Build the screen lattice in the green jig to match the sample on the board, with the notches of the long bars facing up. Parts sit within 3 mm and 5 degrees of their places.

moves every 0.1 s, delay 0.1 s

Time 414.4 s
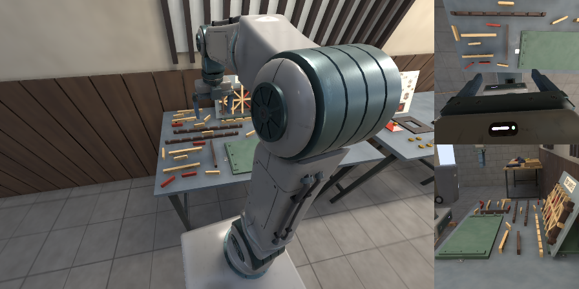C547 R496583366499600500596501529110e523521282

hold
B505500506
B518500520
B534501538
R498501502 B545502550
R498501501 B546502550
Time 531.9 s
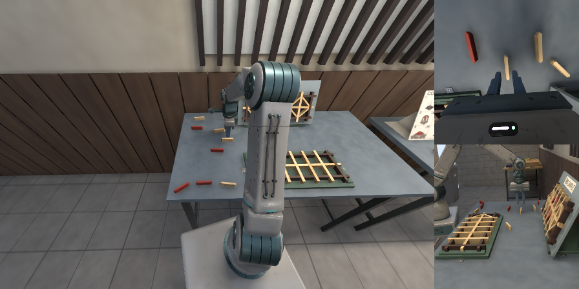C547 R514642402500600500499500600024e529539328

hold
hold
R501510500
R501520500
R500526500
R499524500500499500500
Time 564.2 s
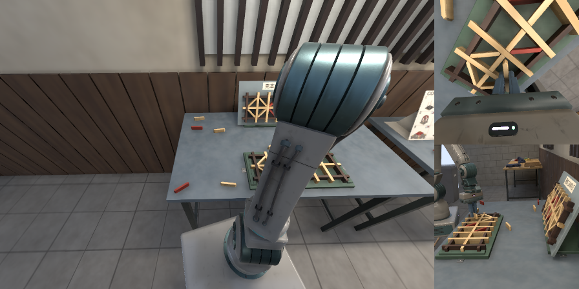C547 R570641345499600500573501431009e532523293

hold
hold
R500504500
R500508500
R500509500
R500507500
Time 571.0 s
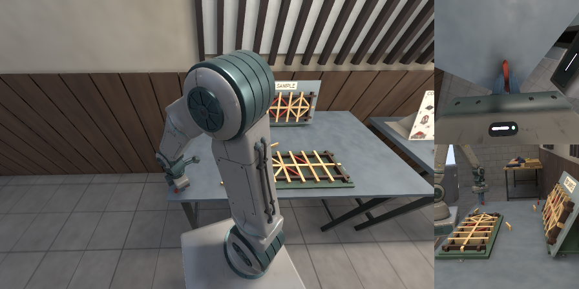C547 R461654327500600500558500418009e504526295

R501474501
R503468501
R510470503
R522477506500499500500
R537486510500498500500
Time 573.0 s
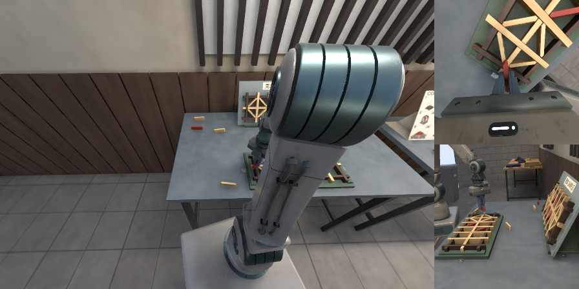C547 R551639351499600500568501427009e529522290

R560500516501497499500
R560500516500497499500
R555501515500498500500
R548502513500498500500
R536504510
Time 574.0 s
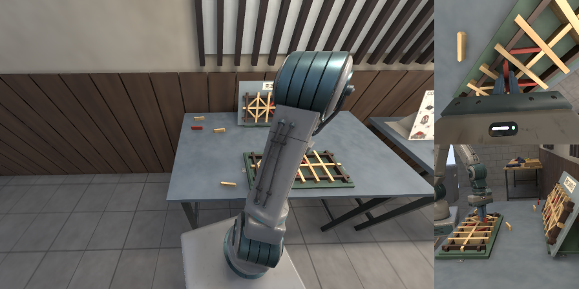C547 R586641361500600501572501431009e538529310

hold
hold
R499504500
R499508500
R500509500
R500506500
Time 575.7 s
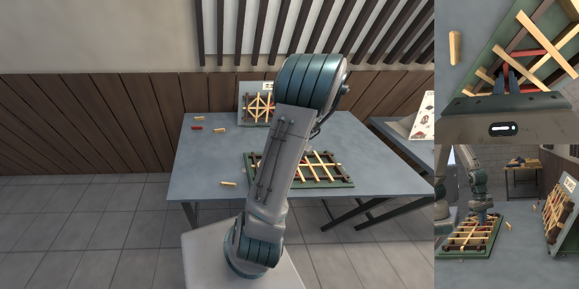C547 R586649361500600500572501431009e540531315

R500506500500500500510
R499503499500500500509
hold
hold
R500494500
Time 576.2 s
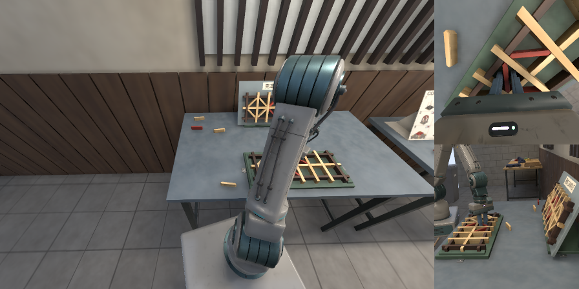C547 R586650361500600501572500431018e540532316

R500484500
R499475503500502500500
R498471509500504500500
R495476520500508500500
R492487531500510500500
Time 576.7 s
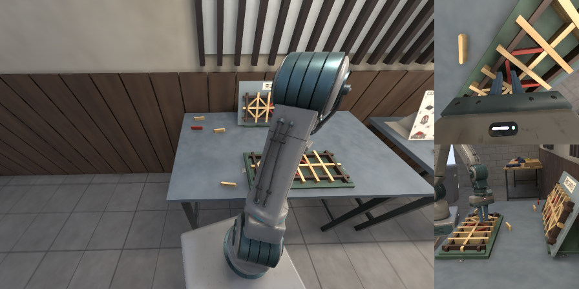C547 R584639366500600501567501425018e537529312

R489497541500512500506
R488501546500513500500
R488502544500513500500
R489504538500513500500
R492506529501511500500
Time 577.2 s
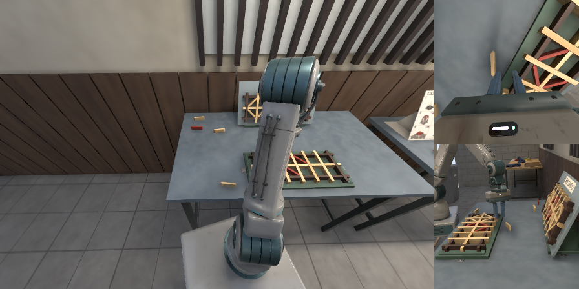C547 R578640386500600500549500413024e535536324

R495508520501509500500
R497507511
R499504505500502500500
hold
hold
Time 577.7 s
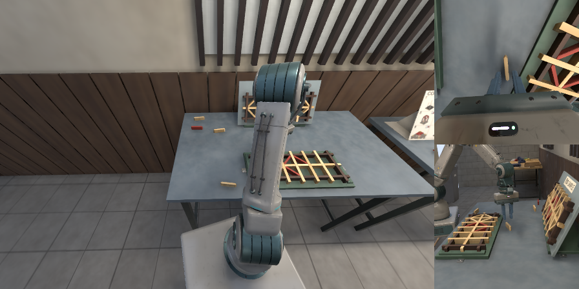C547 R577642391500600500543501410024e534539329

hold
R500510499
R500520499
R500526500
R500524501
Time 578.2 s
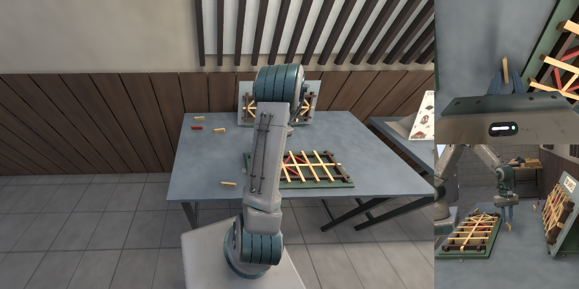C547 R577648390500600500543500410024e535541331

R500519500
R500513500
R500506500
hold
hold
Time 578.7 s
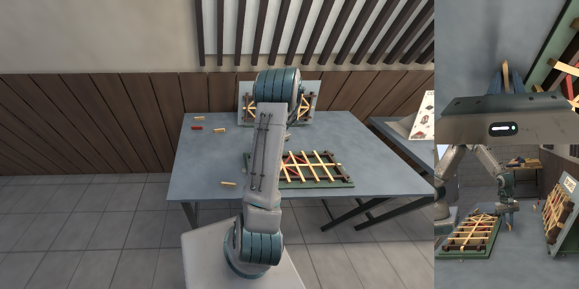C547 R577654391500600500543501410024e535543334

R500500500500501500476
hold
hold
hold
R500498500
R500489500
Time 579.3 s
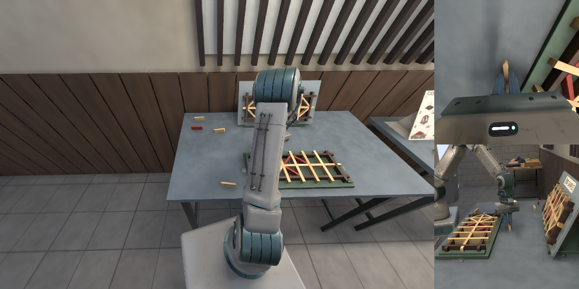C547 R577654391500600500543500409009e535543334

R501478499500499500500
R505470496500498500500
R512468492500496500500
R524474483500493501500
R536481474500491501500
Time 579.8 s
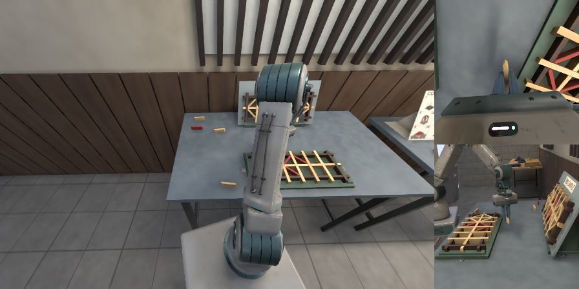C547 R584640386499600501549501413009e537538327

R545491467500490500500
R548497465500489500500
R549500464500489500500
R549500464499490500500
R544502468499490499500
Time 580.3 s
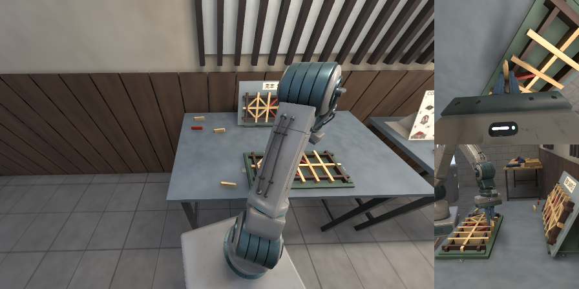C547 R606639371499600501563501422009e548537321

R536503474500490499500
R525505483500492500500
R515506489500494500500
R507505495
R503503498
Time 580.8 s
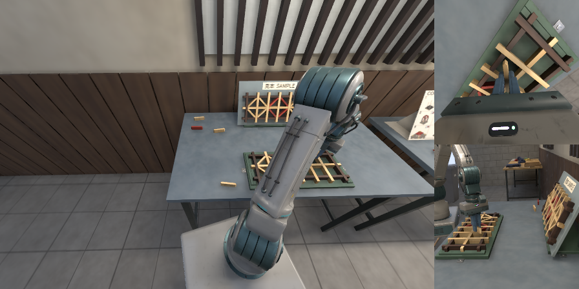C547 R617641362500600501572501431009e555538319

hold
hold
hold
R500499500500499500500
hold
R500500500
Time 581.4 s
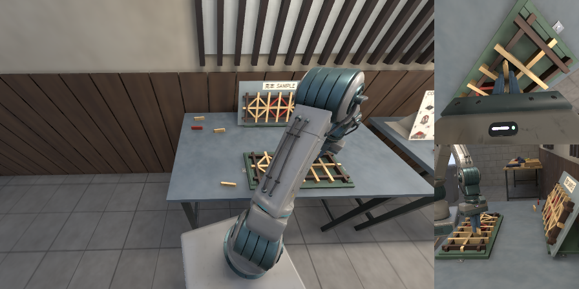C547 R618641362500600501572501431009e555538320

hold
hold
R500504500
R500507500e499503506
R500509500
R500507501
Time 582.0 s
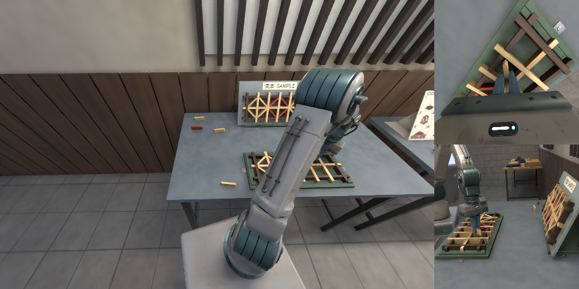C547 R618643362499600501572501431009e555539321

R500506500
R500506500
hold
hold
hold
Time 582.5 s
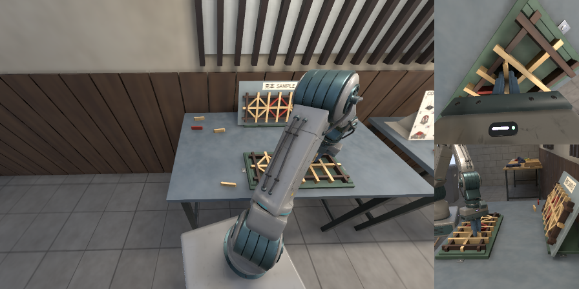C547 R618646362500600501572501431009e556540322

R500506500
R500512500
R500513500
R500508500500500500510
R500504500500500500509
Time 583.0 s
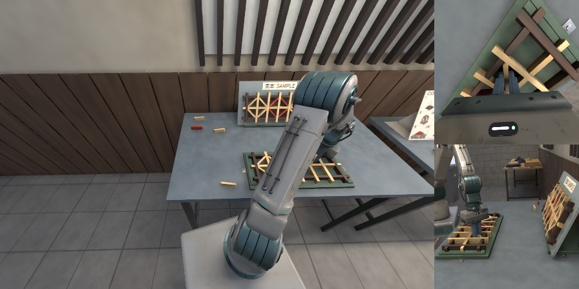C547 R618650362500600501573501431019e557541324

hold
hold
R499498500
R499489499
R499479500
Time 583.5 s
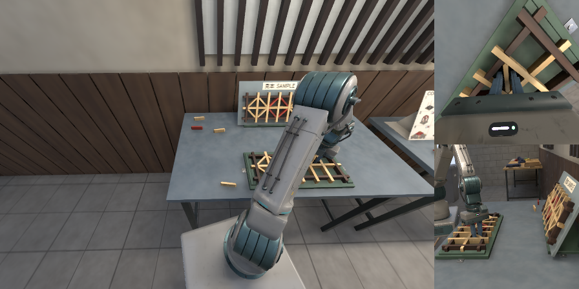C547 R618648362500600501572501431018e557541323

R494472503500502500500
R486473507500504500500
R472482515500506500500
R460492521500507500506
R452499526500507500500
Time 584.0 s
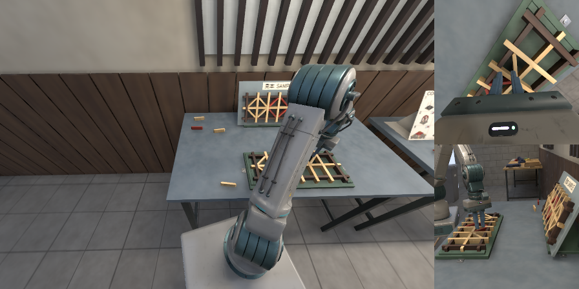C547 R608639367500600501567501426024e548536320

R449500527500508500500
R449500527500508500500
R448500528500508500500
R448500528500507500500
R448500528500507501500
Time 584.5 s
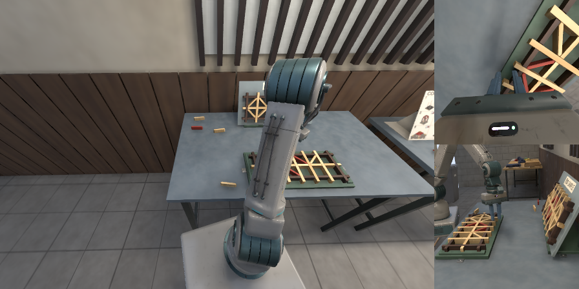C547 R582639381500600501557500418024e536535322

R448500527500507501500
R449500527500508500500
R448500528500508500500
R448500528500508500500
R448500528500507500500
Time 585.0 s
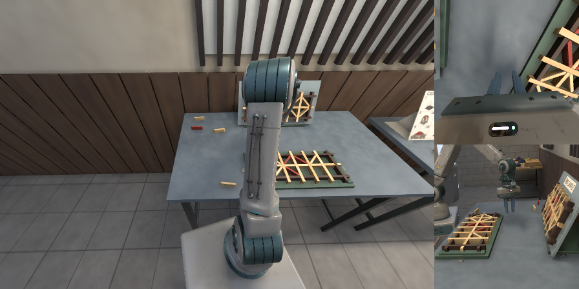C547 R556639394500600500545500411024e524537326

R449500527501507500500
R449500528501507500500
R449500527500508501500
R447500528500508501500
R448500528500508500500
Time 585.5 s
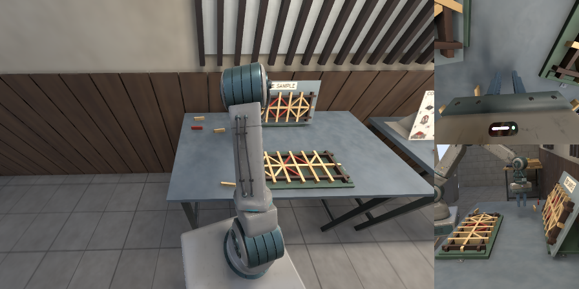C547 R528639409499600500532500405024e513542331

R448500528500507500500
R450501527500507500500
R455503524501507501500
R462505519501508500500
R474507513501506500500
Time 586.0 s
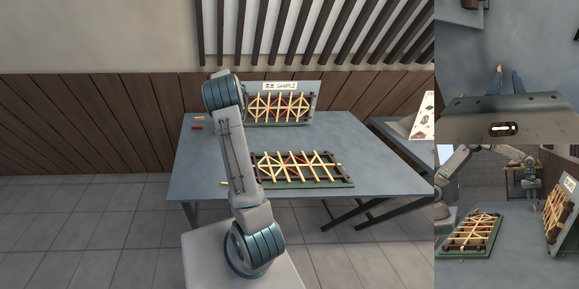C547 R507640420499600500521500402024e502551338

R483508509500504500500
R493506504500502501500
hold
hold
hold
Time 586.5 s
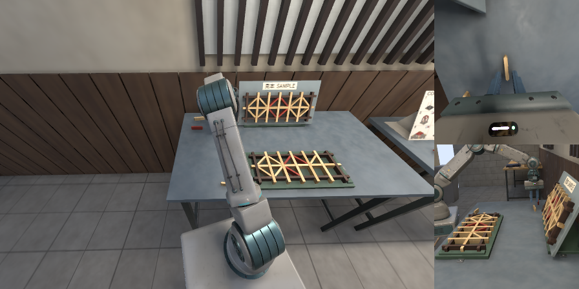C547 R502642422499600500517500401024e500554340

hold
R501510500
R501520500
R500526501
R500524500
R500519500
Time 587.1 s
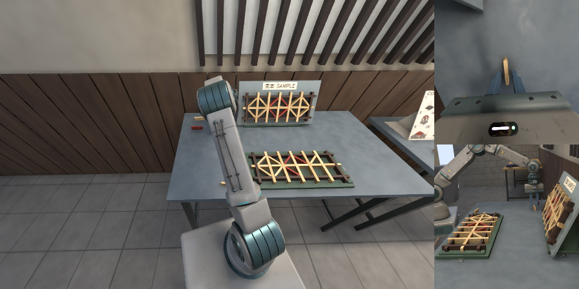C547 R502649423499600500517500401024e499557343

R500513500
R500506500
R500502499
R500500500
R500499500500500500476
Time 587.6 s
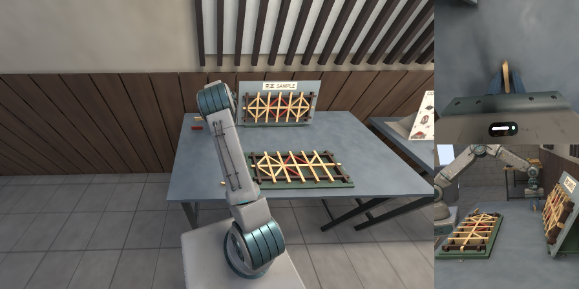C547 R502654423499600500517500401024e499558343

R500500500
hold
hold
R500498500
R500489500
R501478500500501500500
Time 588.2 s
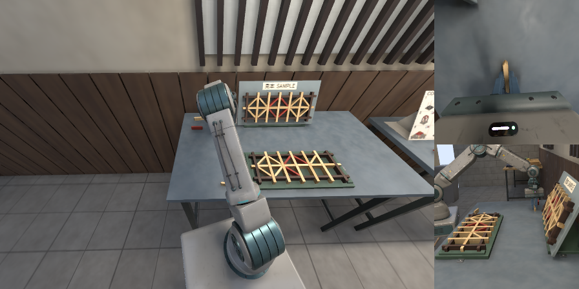C547 R503653422499600500517500401009e499557343

R505469497500502500500
R512467493500504500500
R523473485500507500500
R535482477500509499500
R544491471500510499500
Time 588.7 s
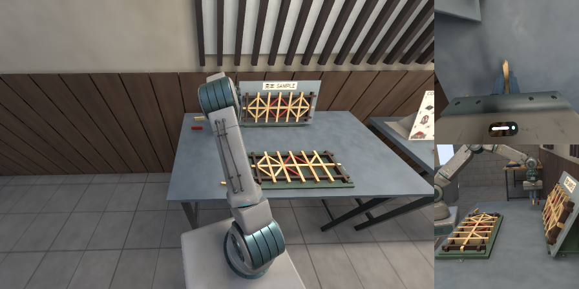C547 R511640417499600501508501400009e503549336

R547496469500510500500
R548499468500511500500
R548500467499511500500
R548500467499510500500
R548500468500510500500
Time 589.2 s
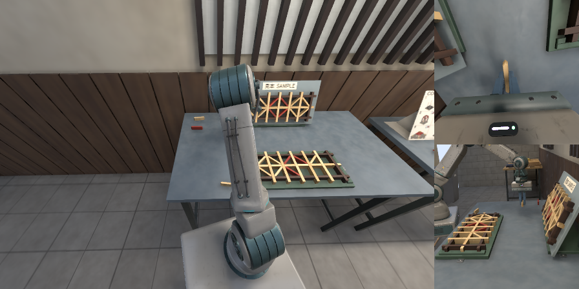C547 R535639401499600501490500401009e512539327

R549500468500510500500
R548500467500510500500
R548500467499510500500
R548500468499510499500
R548500468500510499500
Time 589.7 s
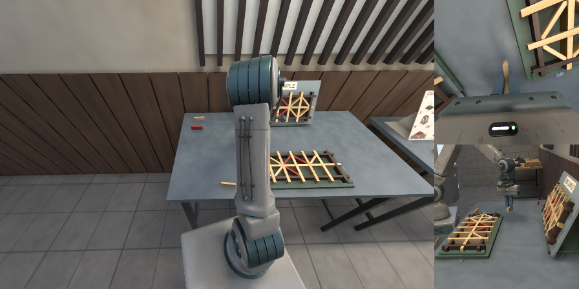C547 R556639387499600501474500403009e521534322

R548500468500510500500
R548499467500511500500
R548500468500511500500
R548500468500510500500
R548500467499510500500
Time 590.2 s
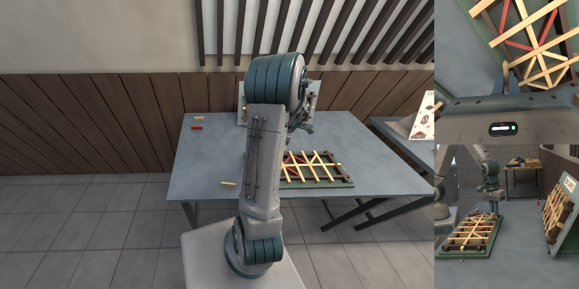C547 R580639371499600501457501410009e530532319

R548500467499510500500
R548500468500510499500
R548500468500510499500
R547500468500511500500
R541502472500511500500
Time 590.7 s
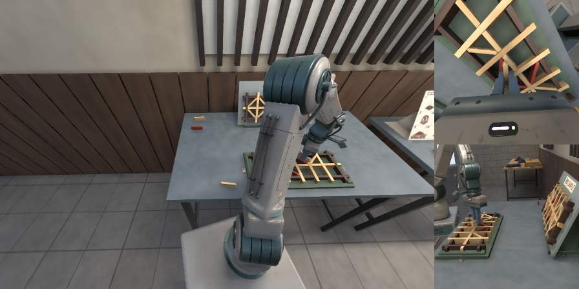C547 R604639355500600501442501418009e541534319

R535503477500510500500
R524505484500507499500
R515506490500505500500
R506505496500503500500
R502502498
